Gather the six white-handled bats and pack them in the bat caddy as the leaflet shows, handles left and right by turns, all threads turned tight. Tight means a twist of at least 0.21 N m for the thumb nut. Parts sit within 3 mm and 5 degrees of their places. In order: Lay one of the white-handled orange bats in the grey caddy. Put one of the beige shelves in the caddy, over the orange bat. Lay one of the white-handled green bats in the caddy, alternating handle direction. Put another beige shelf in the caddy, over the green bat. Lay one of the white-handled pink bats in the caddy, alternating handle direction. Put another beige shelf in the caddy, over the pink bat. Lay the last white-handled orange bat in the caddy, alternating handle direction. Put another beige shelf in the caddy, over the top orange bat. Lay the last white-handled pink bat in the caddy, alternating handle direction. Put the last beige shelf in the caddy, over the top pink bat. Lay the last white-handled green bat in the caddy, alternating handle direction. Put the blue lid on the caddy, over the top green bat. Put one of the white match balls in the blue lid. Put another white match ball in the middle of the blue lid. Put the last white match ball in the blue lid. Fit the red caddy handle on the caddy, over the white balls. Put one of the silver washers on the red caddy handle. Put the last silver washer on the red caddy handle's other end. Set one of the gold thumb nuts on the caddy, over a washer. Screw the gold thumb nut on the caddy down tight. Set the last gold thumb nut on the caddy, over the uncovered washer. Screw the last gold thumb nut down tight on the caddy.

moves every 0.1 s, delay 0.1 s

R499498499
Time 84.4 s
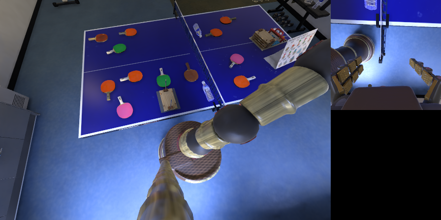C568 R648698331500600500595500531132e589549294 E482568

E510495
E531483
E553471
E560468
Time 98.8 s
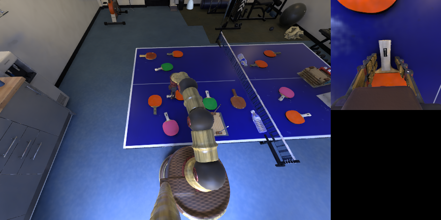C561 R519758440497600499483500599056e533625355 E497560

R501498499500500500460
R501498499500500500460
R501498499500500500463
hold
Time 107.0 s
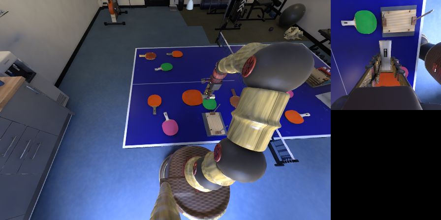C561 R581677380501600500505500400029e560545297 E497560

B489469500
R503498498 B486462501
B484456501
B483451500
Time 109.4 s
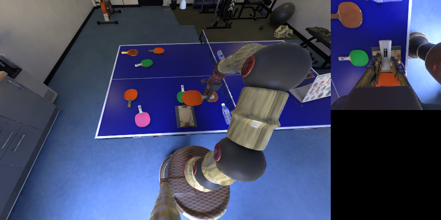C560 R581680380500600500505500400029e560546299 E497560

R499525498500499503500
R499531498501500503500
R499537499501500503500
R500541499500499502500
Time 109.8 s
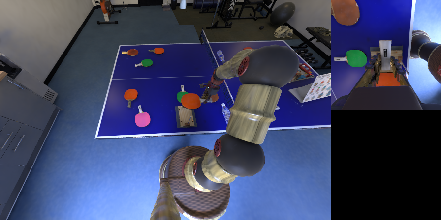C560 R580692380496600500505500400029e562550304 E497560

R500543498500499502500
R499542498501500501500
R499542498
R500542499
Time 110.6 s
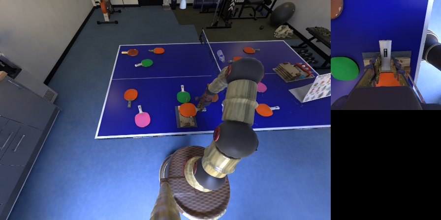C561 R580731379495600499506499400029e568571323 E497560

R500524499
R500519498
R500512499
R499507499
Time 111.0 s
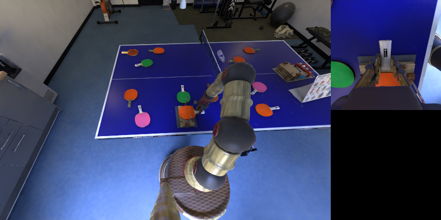C561 R580742379495600500506500400029e570580329 E497560

R499502500
hold
R499498499
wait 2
R500501498
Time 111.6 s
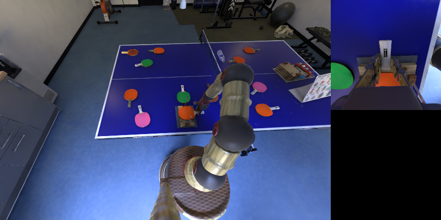C561 R580743379495600500506500400029e570582330 E497560

R500503498
R499505497
R499505497
R499506497
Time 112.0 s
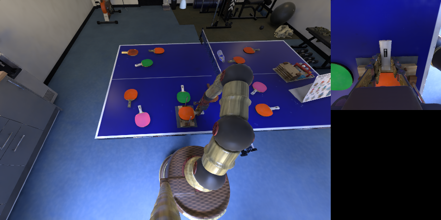C561 R580745379495600500506500400029e570583330 E497560

R499506498
R499507498
R499506499
R500505499
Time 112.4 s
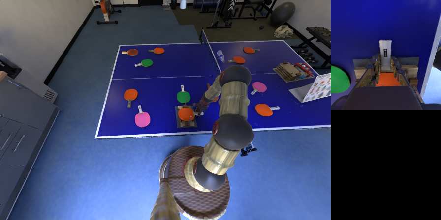C561 R580749378495600500506500400029e571586332 E497560

R500504499
R499503499
R499501499
hold
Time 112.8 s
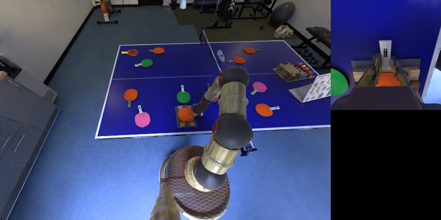C561 R580752378495600500506500400029e571588333 E497560

R500499499499500500500
hold
hold
R499499499499500499517
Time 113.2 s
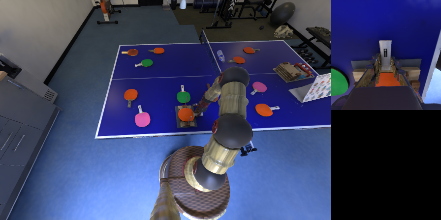C561 R580752378494600500506500400029e571588333 E497560

hold
hold
R499499498500500500500
hold
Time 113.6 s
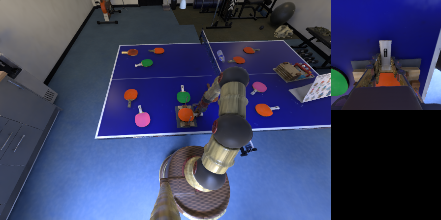C561 R580752378495600499506500400030e571588333 E497560

R500498499
hold
hold
hold
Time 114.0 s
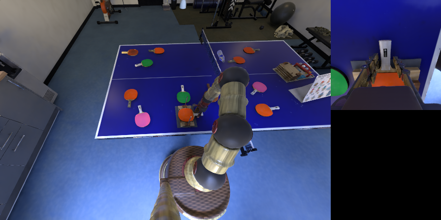C561 R580752378494600499506500400046e571588333 E497560

R500492499
R500485499
R500477499
R500472498
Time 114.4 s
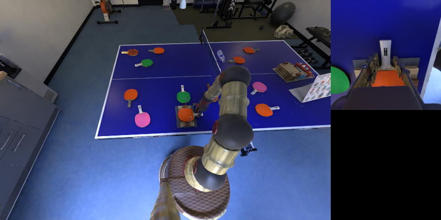C561 R580748378494600500506500400046e571586332 E497560

R501462500
R500455499
R499449500
R499446499
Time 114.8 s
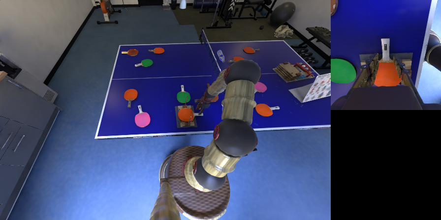C561 R580732378495600500506500400046e569575325 E497560

R499444499
R500444499
R500445499
R500445501
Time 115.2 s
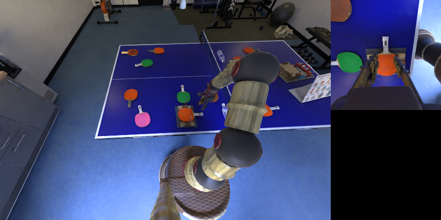C560 R580708378495600500506501400046e566560314 E497560

R499447504499503501500
R500451510499507501522
R501461519499512502500
R501473528499516504500
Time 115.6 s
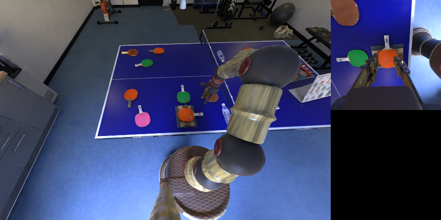C560 R581687382494600500499500400046e563550304 E497560

R502485537500522505500
R503493544501526505500
R502496547502528505500
R502495548503529505500
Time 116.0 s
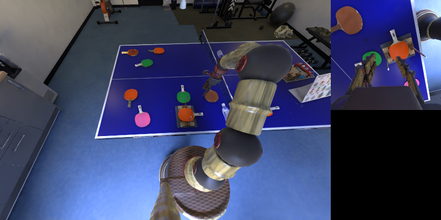C561 R581682399488599503466499406067e565553310 E497560

R502495547504530505500
R502495548505530504500
R502495548506529503500
R502495548506529503500
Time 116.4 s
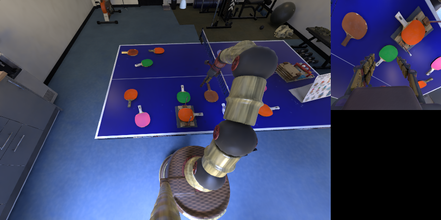C561 R582680420485598514429499430068e567560319 E497560

R502496545506528503500
R502496542506525502500
R501496534505521501500
R501496526504516501500
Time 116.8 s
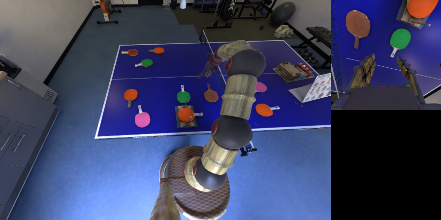C561 R584679438489596525407499462068e567567327 E497560

R501496518504511500500
R500497511503507500500
R499498504502504500500
hold
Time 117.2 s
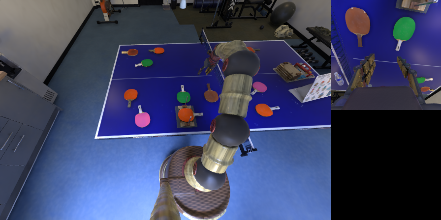C561 R584679446493595530403500477068e567570330 E497560

hold
hold
R499498499 B499498500
B498494500
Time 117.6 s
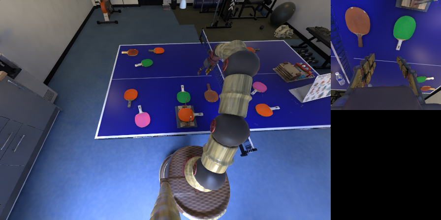C561 R584679446493595530403500477068e567570330 E497560

B496488500
B494481500
B491474500
B489468500
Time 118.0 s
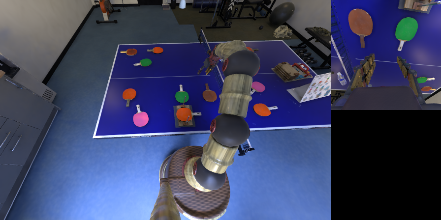C561 R585679446493595530403500477068e566569330 E497560

B487462500
B486458501
B485453501
B483449500
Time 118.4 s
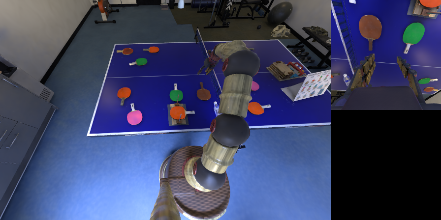C561 R584679446493595531403500477068e564570331 E497560

B482446500
B481444500
B481442500
B481442501
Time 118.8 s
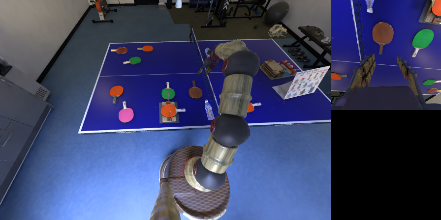C561 R584679446493595530403500477068e563570331 E497560

B480442501
B480442500
B481443500
B482446500
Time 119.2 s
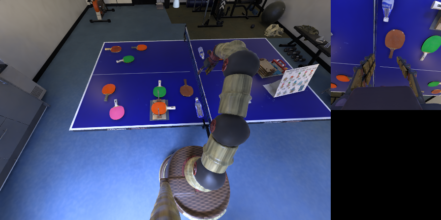C561 R584679446493595531403500477068e563570331 E497560

B483450500
B485454501
B486458501
B487462500
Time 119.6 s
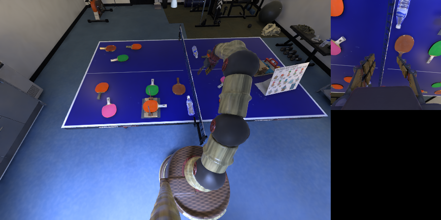C561 R584679446493595531403500477068e563570331 E497560

B489468500
B492475500
B494481500
B496487500
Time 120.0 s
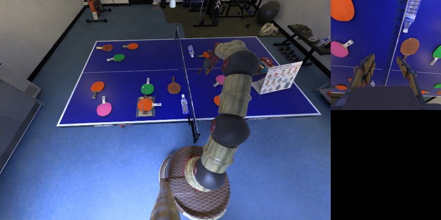C561 R583679446493595531403500477068e564570331 E497560

hold
B500493500
B500483500
B500470501
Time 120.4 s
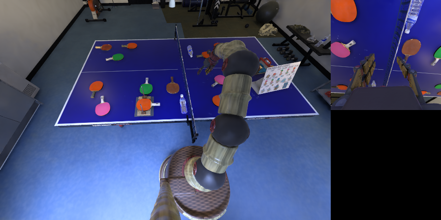C561 R584678446493595531403500477068e567570330 E497560

B500458500
B500449500
B500443500
B500441500
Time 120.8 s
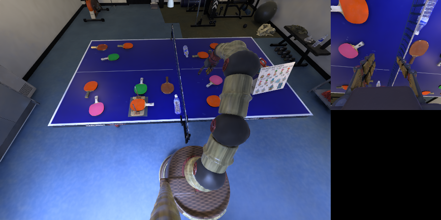C561 R585679446493595531403500477068e564570330 E497560

B500444500
B500450500
B500459500
B500471500
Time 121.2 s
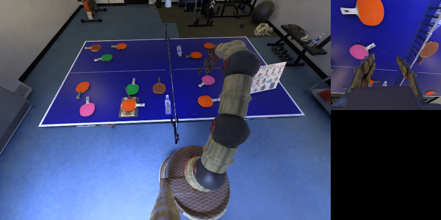C561 R583679446493595530403500477068e563570330 E497560

B500485499
B501494500
B502493500
B503487500
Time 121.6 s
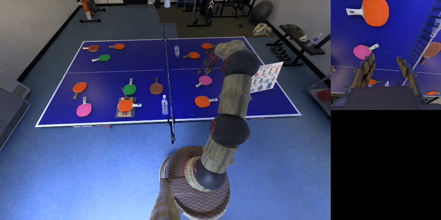C561 R583679446493595531403500477068e565569330 E497560

B505480501
B507473501
B509466501
B511460501
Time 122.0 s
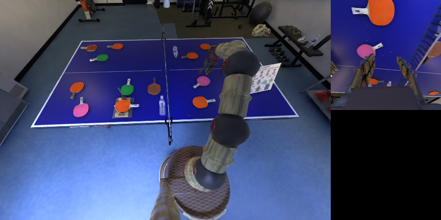C561 R585679446493595531403500477068e566570330 E497560

B512454501
B513449501
B515445502
B516441502
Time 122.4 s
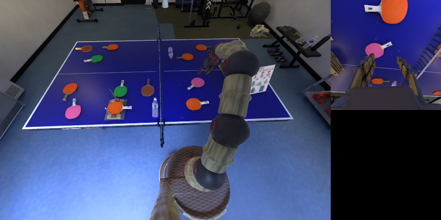C561 R584679446493595531403500477068e564570329 E497560

B516437501
B517434501
B518432502
B518430502
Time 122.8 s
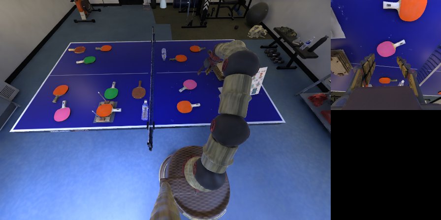C561 R584679446493595531403500477068e563570329 E497560

B518429501
B518429501
B519430502
B518431502
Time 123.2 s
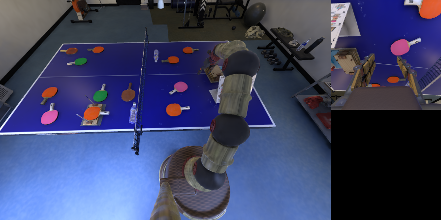C561 R584679446493595531403500477068e563570329 E497560

B517433502
B517435502
B516438501
B515442501
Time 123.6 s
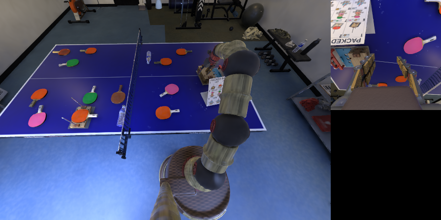C561 R584679446493595531403500477068e563570329 E497560

B514446501
B513451501
B512456501
B510462501
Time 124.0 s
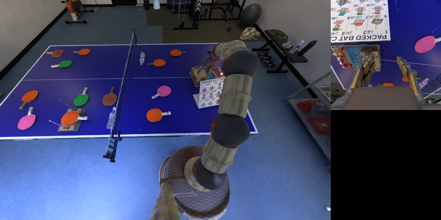C561 R583679446493595530403500477068e563570329 E497560

B508468501
B506475501
B505481501
B503488500
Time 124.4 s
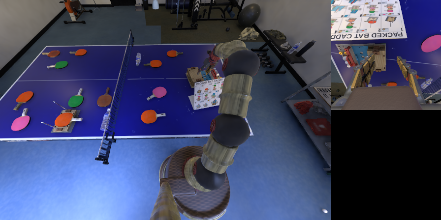C561 R583679446493595530403500477068e564570329 E497560

hold
hold
hold
B502500500
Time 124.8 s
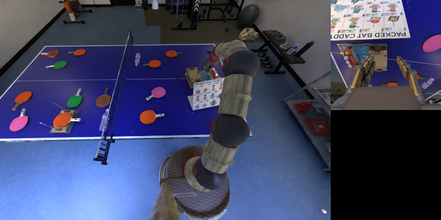C561 R584679446493595531403500477068e566569330 E497560

B507501498
B514502496
B521503494
B526504493
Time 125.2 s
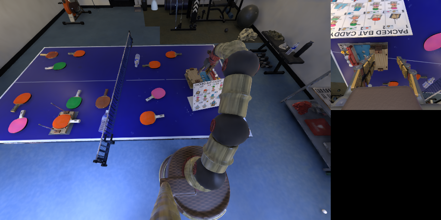C560 R584679447493595531403500477068e566570331 E497560

B527504492
B524504493
B518503495
B511502497
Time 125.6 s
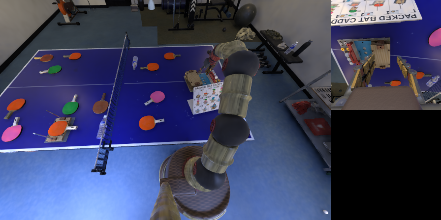C561 R584679445493595530403500477068e567570328 E497560

hold
hold
hold
hold
